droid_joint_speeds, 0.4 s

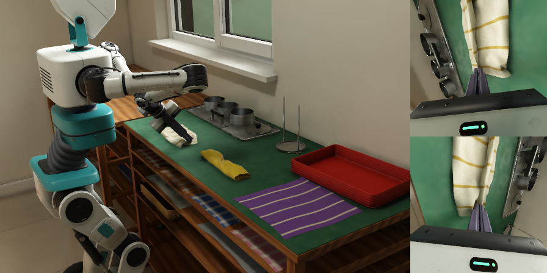R joints 93 28 -118 134 -143 90 34, 423 -126 26, 63 -9 -77, 76 -12 64, 1. L joints 89 36 -113 129 32 -75 9, 464 99 26, 63 -10 -77, -76 12 -64, 2. Torso joints 309. Base. Camera -401 -1705 702, 46 81 -35, 86 -51 -5

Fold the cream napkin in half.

[0.00, 0.00, 0.00, 0.00, 0.00, 0.00, 0.00, 0.86, 0.00, 0.00, 0.00, 0.00, 0.00, 0.00, 0.00, 0.86, 0.000, 0.000, 0.000, 0.000]
